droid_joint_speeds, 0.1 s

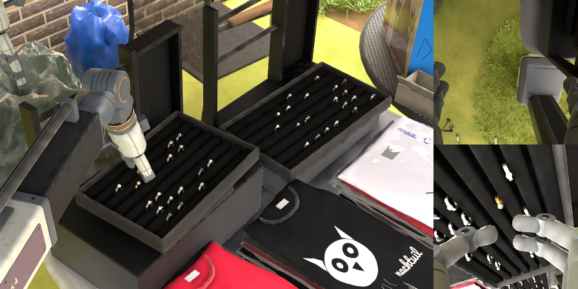R joints -30 91 178 -6 -76 -45, 636 141 231, 27 5 -96, 23 97 11, 14, tips 0 -17 130, 12 15 130, -12 15 130. L joints 27 110 142 0 -110 63, 521 412 398, 0 0 -100, 0 -100 0, 126, tips 0 75 145, 12 -74 147, -12 -74 147. Torso joints 662. Camera 23 -681 1158, 54 54 -65, 71 -70 1

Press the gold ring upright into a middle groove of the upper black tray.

[0.00, -0.07, -0.002, 0.00, 0.07, 0.01, 0.89, 0.000, 0.000, 0.000, 0.000, 0.000, 0.000, 0.000, 0.000, 0.000, 0.00, 0.00, 0.000, 0.00, 0.00, 0.00, 0.00, 0.000, 0.000, 0.000, 0.000, 0.000, 0.000, 0.000, 0.000, 0.000, 0.000]
